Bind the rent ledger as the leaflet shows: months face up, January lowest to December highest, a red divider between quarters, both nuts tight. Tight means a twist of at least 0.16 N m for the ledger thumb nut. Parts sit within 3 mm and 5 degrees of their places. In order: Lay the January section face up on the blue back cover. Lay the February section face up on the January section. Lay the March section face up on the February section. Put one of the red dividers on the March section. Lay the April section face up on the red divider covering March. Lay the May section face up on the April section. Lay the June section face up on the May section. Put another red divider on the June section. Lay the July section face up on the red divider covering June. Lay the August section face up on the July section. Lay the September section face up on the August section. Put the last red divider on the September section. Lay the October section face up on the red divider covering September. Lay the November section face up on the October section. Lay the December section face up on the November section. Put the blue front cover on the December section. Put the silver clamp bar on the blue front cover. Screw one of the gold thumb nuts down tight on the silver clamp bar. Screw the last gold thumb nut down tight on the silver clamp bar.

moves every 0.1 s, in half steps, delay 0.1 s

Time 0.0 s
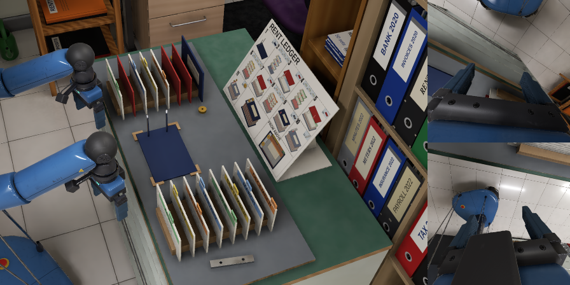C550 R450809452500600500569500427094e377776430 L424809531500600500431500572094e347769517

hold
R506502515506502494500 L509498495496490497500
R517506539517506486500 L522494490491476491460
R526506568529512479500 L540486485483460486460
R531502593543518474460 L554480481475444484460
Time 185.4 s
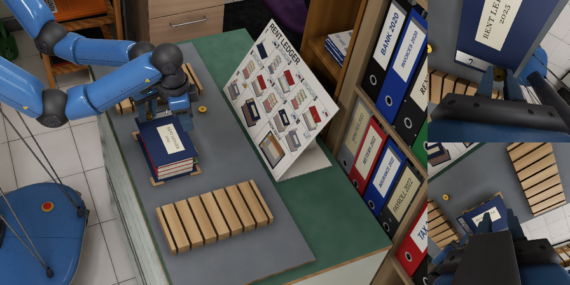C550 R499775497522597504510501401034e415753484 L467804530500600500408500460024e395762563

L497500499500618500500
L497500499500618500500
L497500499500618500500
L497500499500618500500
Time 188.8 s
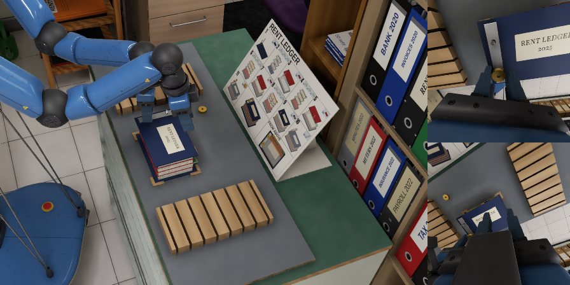C550 R499775497522597504510501401034e415753484 L467805530500600500527500404031e395762563

L500500500500384500500
L500500500500384500500
L498500501500384500500
L498500501500384500500
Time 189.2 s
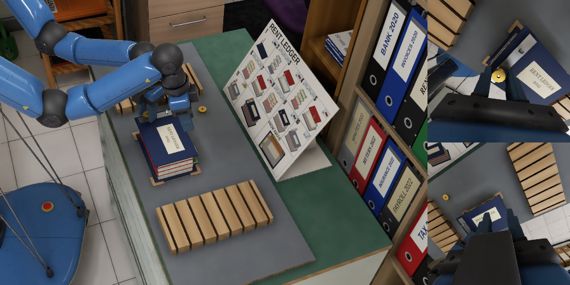C550 R499775497522597504510501401034e415753484 L467805530500600500591500459031e395762563

L499500498500384500500
L499500498500384500500
L500500500500384500500
L500500500500384500500
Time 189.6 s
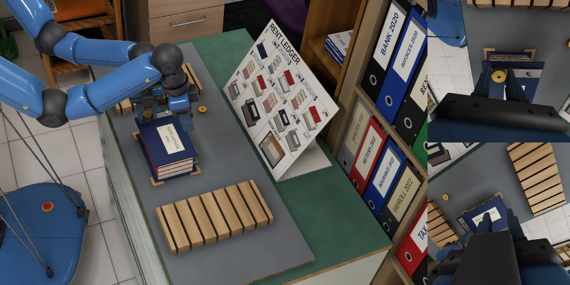C550 R499775497522597504510501401034e415753484 L467805530500600500584500554031e395762563

L500498500500384500500
L500498500500384500500
L500500500500384500500
L498500501500384500500
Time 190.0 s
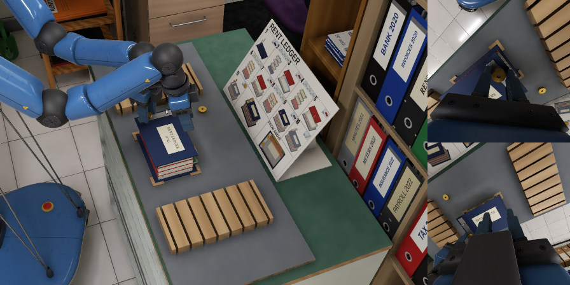C550 R499775497522597504510501401034e415753484 L467805530500600500523500597031e395762563

L498498501500384500500
L500498500500384500500
L500500500500384500500
L500500500500384500500
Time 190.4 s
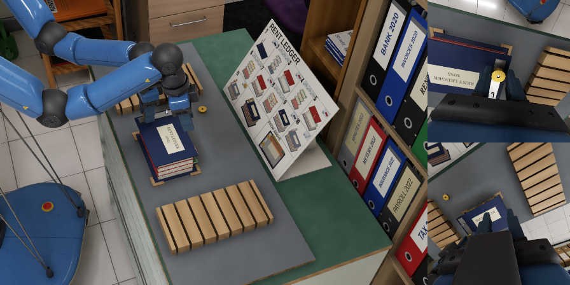C550 R499775497522597504510501401034e415753484 L467805530500600500440500580031e395762563

L500500500500384500500
L500498500499384498500
L498498501499384498500
L497500499500392500469
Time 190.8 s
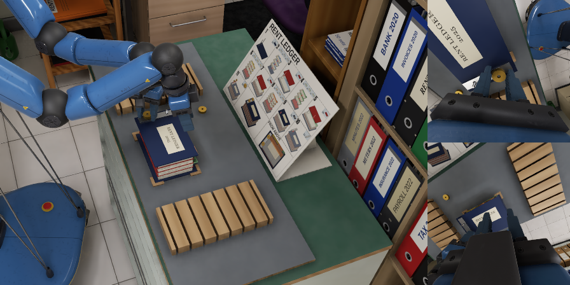C550 R499775497522597504510501401034e415753484 L467805531500600500400500493031e395762563

L499500498500430500500
L500500500500482500500
L500500500500544500500
L500500500500592500500
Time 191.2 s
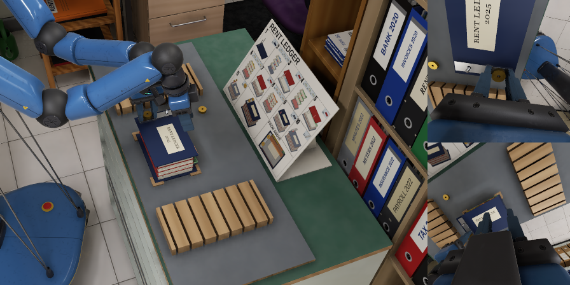C550 R499775497522597504510501401034e415753484 L467805530500600500403500477026e395762563

L500500500500612500500
L500500500500616500500
L500500500500616500500
L498500501500616500500
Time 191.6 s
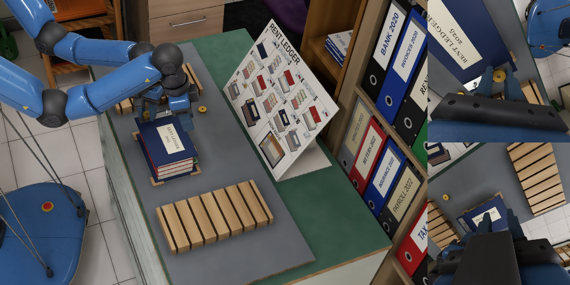C550 R499775497522597504510501401034e415753484 L467805530500600500420500560026e395762563

L498498501500616500500
L498498501500616500500
L498498501500616500500
L498498501500616500500
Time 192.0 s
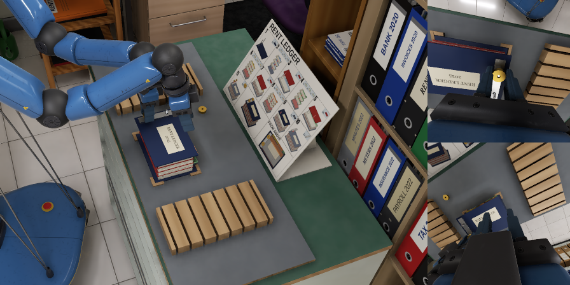C550 R499775497522597504510501401034e415753484 L467805530500600500484500599026e395762563

L498498501500616500500
L498498501500616500500
L498498501500616500500
L498498501500616500500
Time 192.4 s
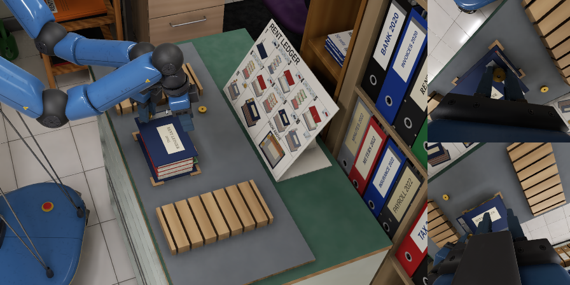C550 R499775497522597504510501401034e415753484 L467805530500600500566500575026e395762563

L498498501500616500500
L498498501500616500500
L498498501500616500500
L498498501500616500500
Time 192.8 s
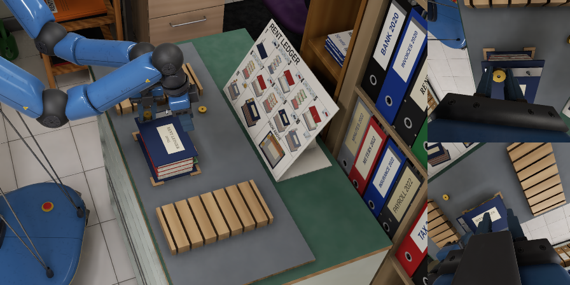C550 R499775497522597504510501401034e415753484 L467805530500600500600500497026e395762563

L498498501500616500500
L498498501500616500500
L498498501500616500500
L500498500500616500500
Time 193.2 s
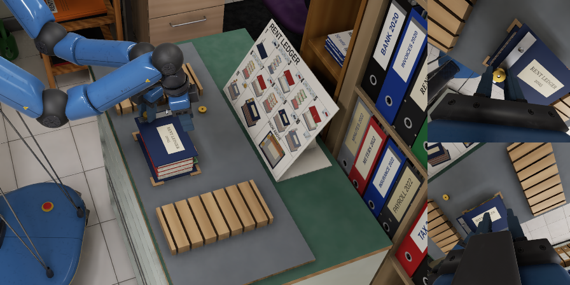C550 R499775497522597504510501401034e415753484 L466805530500600500562500421026e395762563

L500498500500616500500
L500498500500608500510
L500498500500570500505
L500498500500520500500
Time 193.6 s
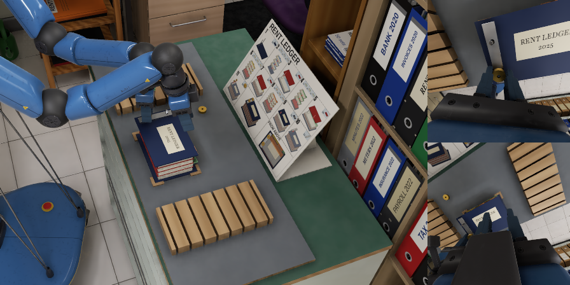C550 R499775497522597504510501401034e415753484 L466805530500600500482500402031e395762563

L500498500500458500500
L498500501500408500500
L498500501500386500500
L500500500500384500500
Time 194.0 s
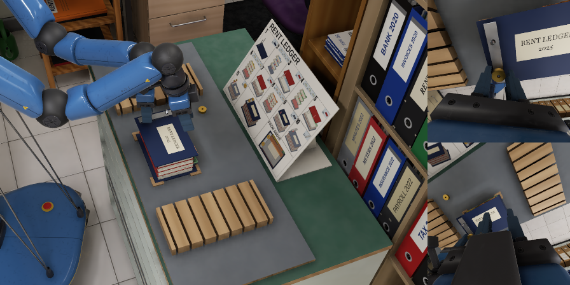C550 R499775497522597504510501401034e415753484 L466805530500600500526500403031e395762563

L500498500500384500500
L500498500500384500500
L500500500500384500500
L498500501500384500500
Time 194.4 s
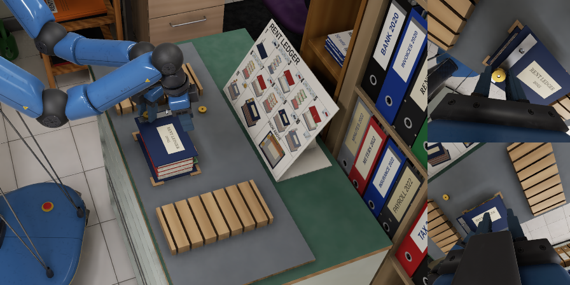C550 R499775497522597504510501401034e415753484 L467805530500600500591500459031e395762563

L498500501500384500500
L500500500500384500500
L500500500500384500500
L500498500500384500500
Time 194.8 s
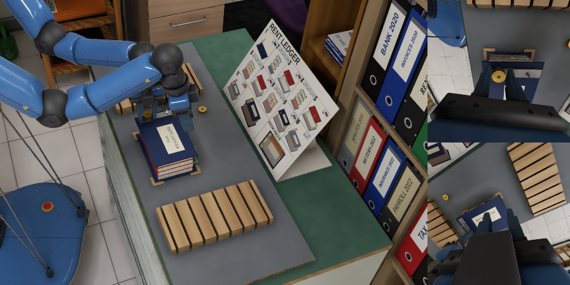C550 R499775497522597504510501401034e415753484 L467805531500600500590500544031e395762563

L499498498500384500500
L499500498500384500500
L500500500500384500500
L498498501500384500500
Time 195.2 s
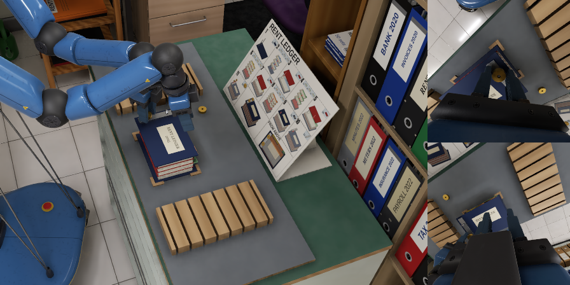C550 R499775497522597504510501401034e415753484 L467805530500600500523500597031e395762563

L498498501500384500500
L500500500500384500500
L500500500500384500500
L500500500500384500500
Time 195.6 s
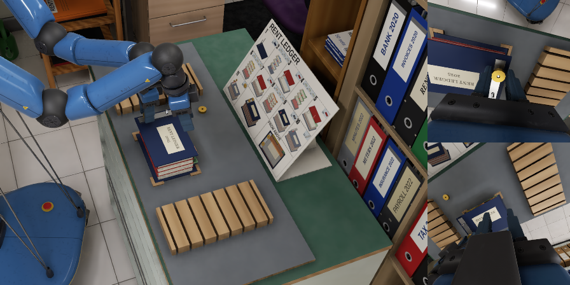C550 R499775497522597504510501401034e415753484 L467805530500600500439500580031e395762563

L500500500499384498500
L500498500499384498500
L498498501500384500500
L500500500500392500469
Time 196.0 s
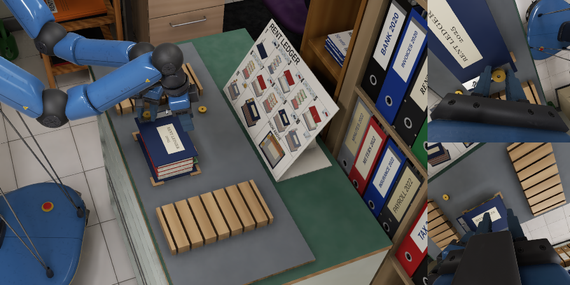C550 R499775497522597504510501401034e415753484 L467805530500600500400500504031e395762563

L500500500500430500500
L500498500500474500500
hold
hold
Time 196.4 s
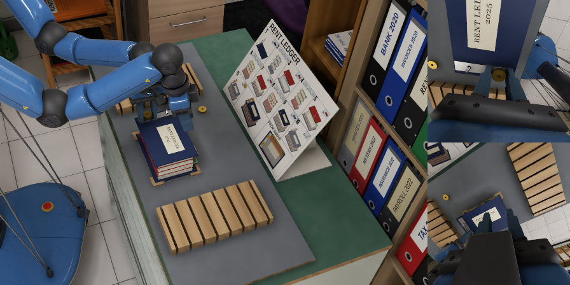C550 R499775497522597504510501401034e415753484 L467805530500600500407500463031e395762563

L497500499500500500500
L500500500
hold
hold
L500500500500548500500
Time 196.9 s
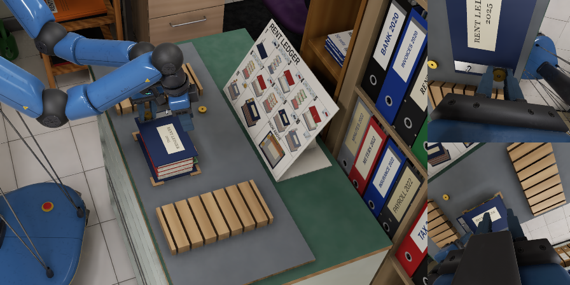C550 R499775497522597504510501401034e415753484 L467805530500600500407500463025e395762563

L500500500500598500500
L500500500500614500500
L500500500500616500500
L500500500500616500500
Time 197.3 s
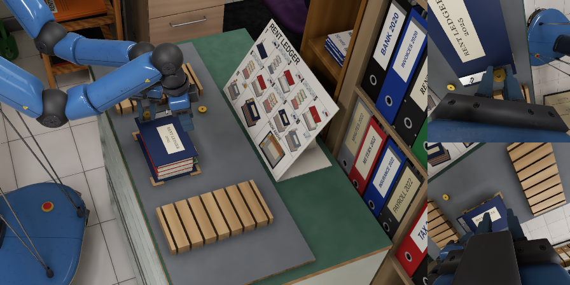C550 R499775497522597504510501401034e415753484 L467805530500600500405500530024e395762563

L498500501500616500500
L498500501500616500500
L498500501500616500500
L498500501500616500500
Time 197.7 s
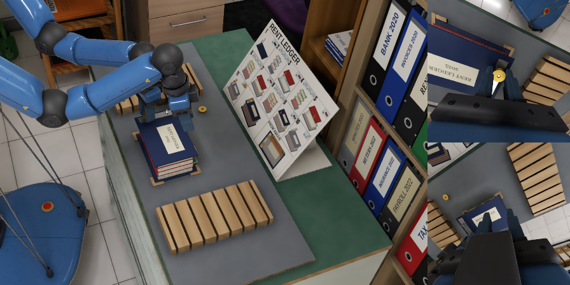C550 R499775497522597504510501401034e415753484 L467805530500600500462500593024e395762563

L498500501500616500500
L498500501500616500500
L498500501500616500500
L498500501500616500500
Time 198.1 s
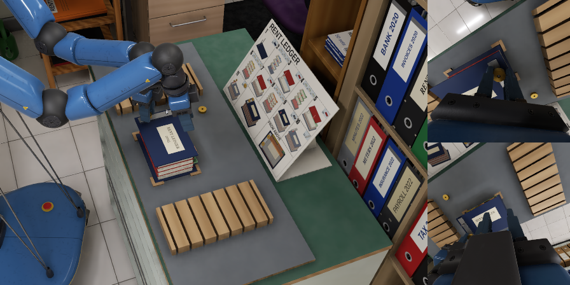C550 R499775497522597504510501401034e415753484 L467805530500600500547500588024e395762563

L498500501500616500500
L498500501500616500500
L498500501500616500500
L498498501500616500500
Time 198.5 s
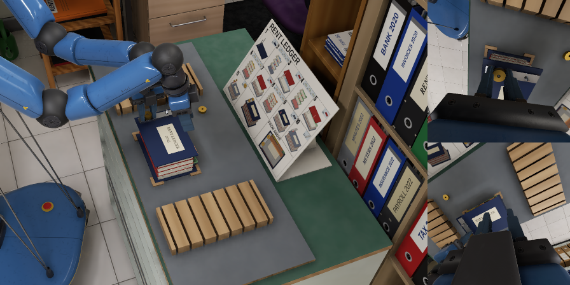C550 R499775497522597504510501401034e415753484 L467805530500600500598500519024e395762563

L498498501500616500500
L498498501500618500500
L498498501500616500500
L498498501500616500500
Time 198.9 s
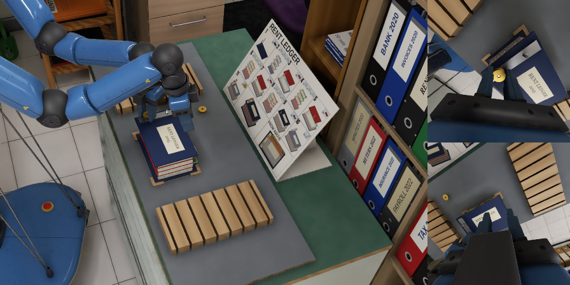C550 R499775497522597504510501401034e415753484 L467805530500600500577500437024e395762563

L500498500500616500500
L500498500500616500500
L500498500500608500510
L500498500500570500507
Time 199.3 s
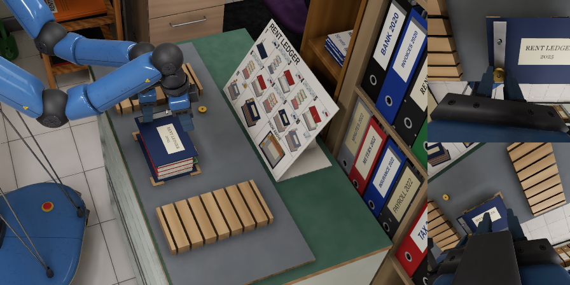C550 R499775497522597504510501401034e415753484 L466805530500600500492500400024e395762563

L500498500500518500500
L498500501500456500500
L498500501500408500500
L500500500500388500500
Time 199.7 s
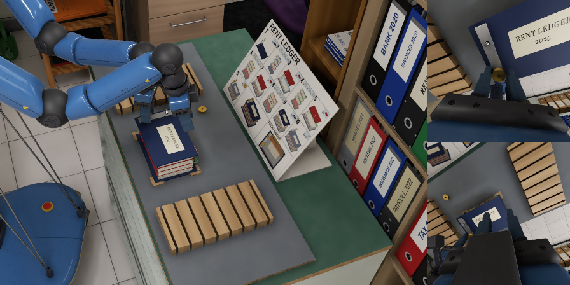C550 R499775497522597504510501401034e415753484 L466805530500600500516500401031e395762563

L500498500500384500500
L500498500500384500500
L500500500500384500500
L500500500500384500500
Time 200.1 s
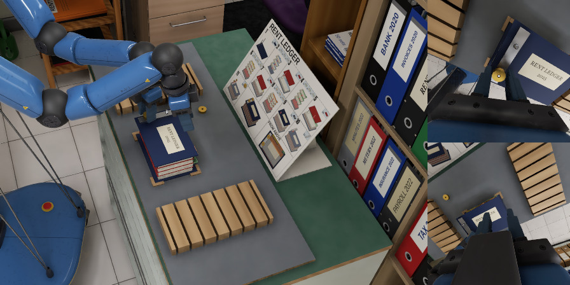C550 R499775497522597504510501401034e415753484 L467805530500600500580500440031e395762563

L498500501500384500500
L498500501500384500500
L500500500500384500500
L499498498500384500500
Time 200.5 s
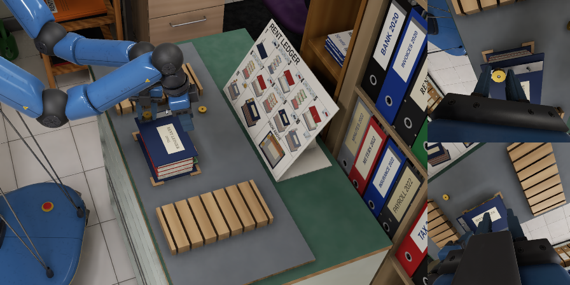C550 R499775497522597504510501401034e415753484 L467805531500600500594500534031e395762563

L499498498500384500500
L500500500500384500500
L500500500500384500500
L500500500500384500500
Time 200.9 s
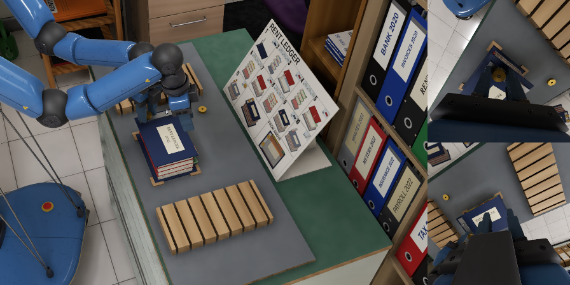C550 R499775497522597504510501401034e415753484 L467805530500600500544500590031e395762563

L500498500498384501500
L500498500498384501500
L498500501500384500500
L498500501500384500500
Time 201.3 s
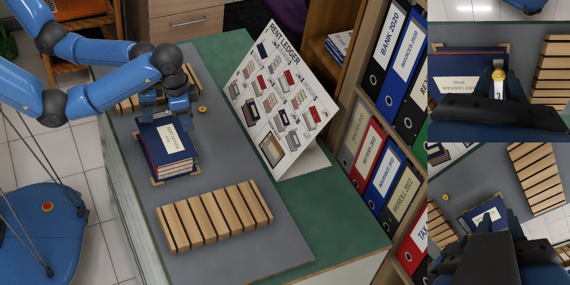C550 R499775497522597504510501401034e415753484 L467805530500600500458500591031e395762563

L500498500500384500500
L500498500500384500500
L500500500500384500500
L500500500500384500500
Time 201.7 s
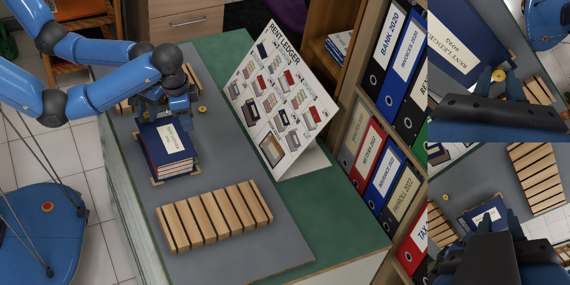C550 R499775497522597504510501401034e415753484 L467805530500600500401500515031e395762563

L500500500500392500469
L498500501500432500500
L497500499500482500500
L499498498500542500500
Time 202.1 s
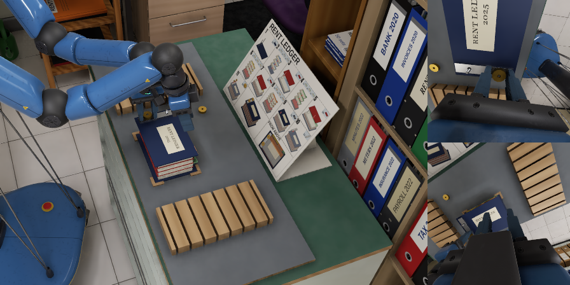C550 R499775497522597504510501401034e415753484 L466805531500600500407500464030e395762563

L500498500500592500500
L500498500500612500500
L499498498500616500500
L499498498500618500500
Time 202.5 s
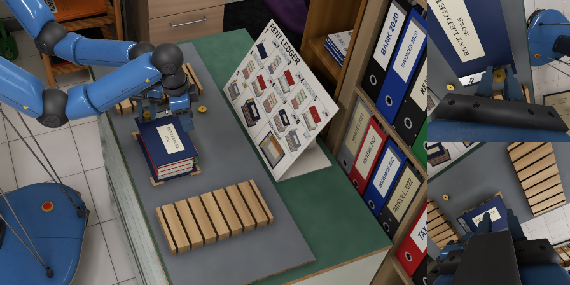C550 R499775497522597504510501401034e415753484 L467805531500600500404500530026e395762563

L499498498500616500500
L497498499500616500500
L497498499500616500500
L497498499500616500500
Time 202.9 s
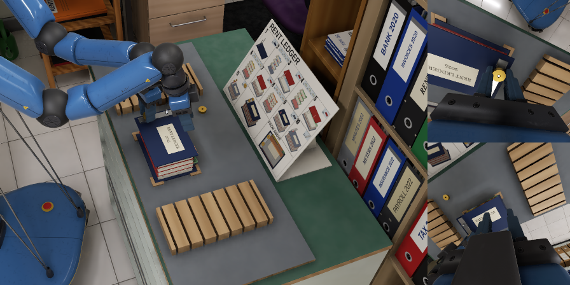C550 R499775497522597504510501401034e415753484 L467805530500600500463500593026e395762563

L497498499500616500500
L498498501500616500500
L498498501500616500500
L498498501500616500500
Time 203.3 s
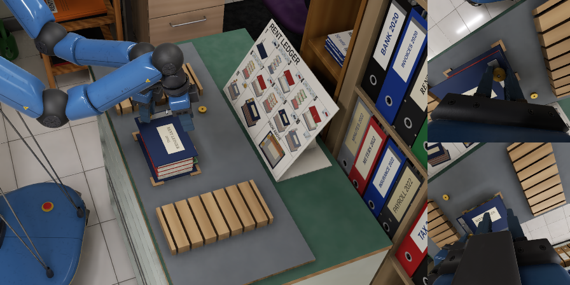C550 R499775497522597504510501401034e415753484 L467805530500600500547500588026e395762563

L498498501500616500500
L498498501500616500500
L498498501500616500500
L498498501500616500500
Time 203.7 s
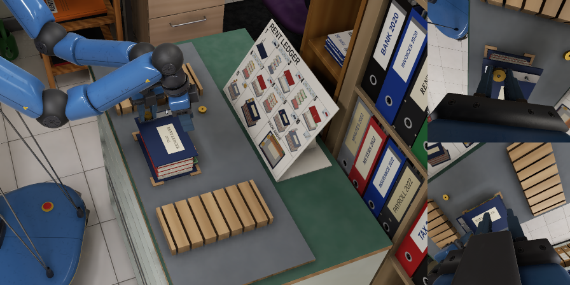C550 R499775497522597504510501401034e415753484 L467805530500600500598500520026e395762563

L498498501500616500500
L498498501500616500500
L499498503500616500500
L501498502500616500500
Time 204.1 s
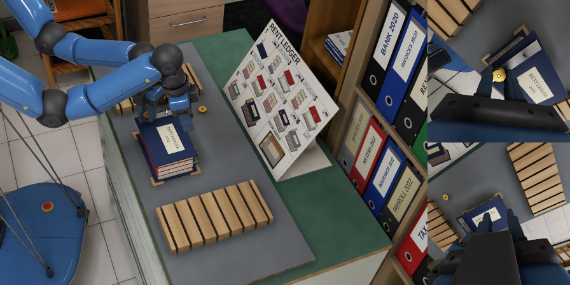C550 R499775497522597504510501401034e415753484 L466805530500600500570500429026e395762563

L501496502500616500500
L501496502500618500500
L500496500500608500510
L500496500500568500505
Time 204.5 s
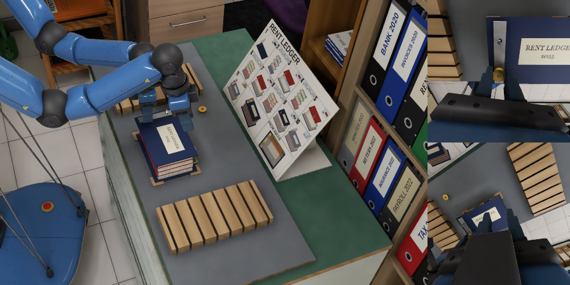C550 R499775497522597504510501401034e415753484 L466805530499600500501500400026e395762563

L500496500499526498500
hold
L500496500500502500500
hold
